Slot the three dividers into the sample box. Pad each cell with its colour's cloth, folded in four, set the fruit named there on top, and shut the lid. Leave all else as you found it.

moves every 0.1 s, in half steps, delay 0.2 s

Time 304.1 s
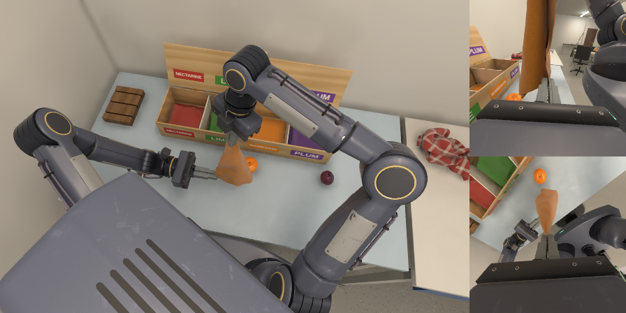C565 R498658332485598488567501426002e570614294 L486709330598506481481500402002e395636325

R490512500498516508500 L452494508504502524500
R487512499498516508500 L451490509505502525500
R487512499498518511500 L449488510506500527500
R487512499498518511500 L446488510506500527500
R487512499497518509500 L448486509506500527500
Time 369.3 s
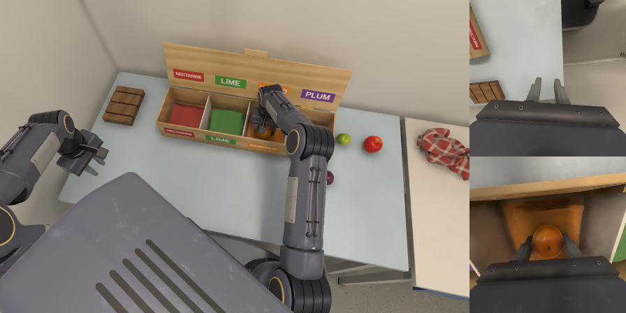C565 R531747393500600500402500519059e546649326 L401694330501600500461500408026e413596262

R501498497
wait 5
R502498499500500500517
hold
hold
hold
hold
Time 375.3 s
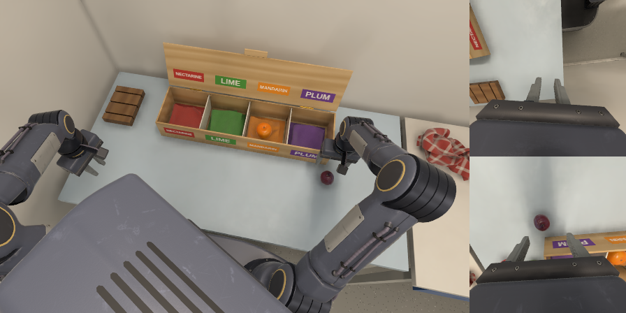C565 R584725345500600500402500519076e577614287 L401694330501600500461500408026e413596262

R506552494
R504552495
R501550497
R499542498
R499536498
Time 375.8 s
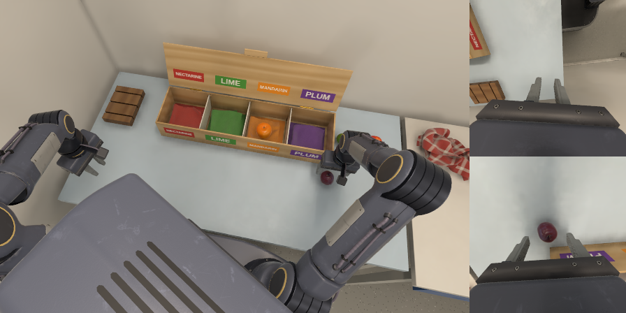C565 R587738343500600500402500519076e580620293 L401694330501600500461500408026e413596262

R502530499
R502526499
R499520498
R499510498
hold
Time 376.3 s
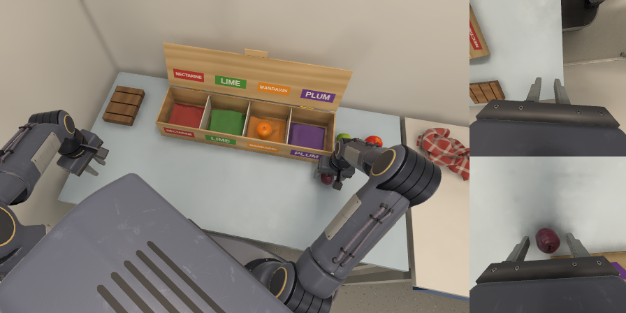C565 R587747343500600500402500519076e581625298 L401694330501600500461500408026e413596262

hold
hold
R499498498500500500497
hold
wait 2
R501498497500500500497
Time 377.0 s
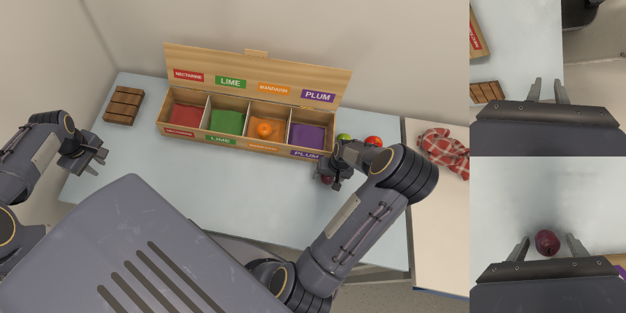C565 R586748343500600500402500519074e581625298 L401694330501600500461500408026e413596262

hold
R501500497500500500497
hold
R500498500500500500497
R500498500
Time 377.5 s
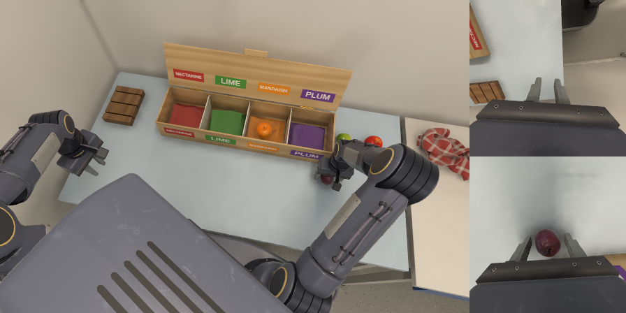C565 R587748342500600500402500519067e581625298 L401694330501600500461500408026e413596262

R499498498500500500497
hold
R499498498500500500497
hold
R500500500500500500497
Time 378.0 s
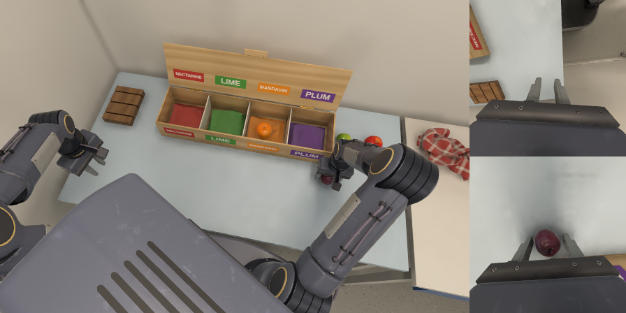C565 R587748343500600500402500519058e581625298 L401694330501600500461500408026e413596262

hold
R501498497502500499497
hold
R499498498500500500497
hold
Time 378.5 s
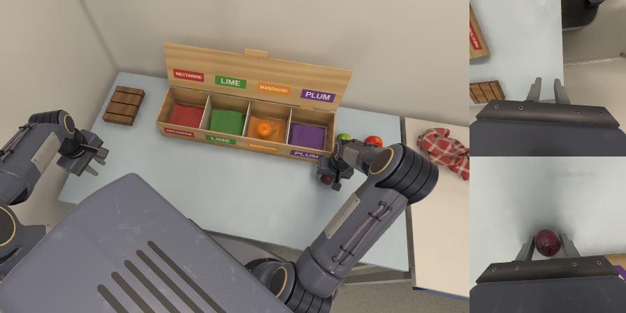C565 R587748343500600500402500519052e581625298 L401694330501600500461500408026e413596262

R499500498500500500497
hold
hold
R501500497500500500497
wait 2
R502494499e507500493
R500486500500500500497
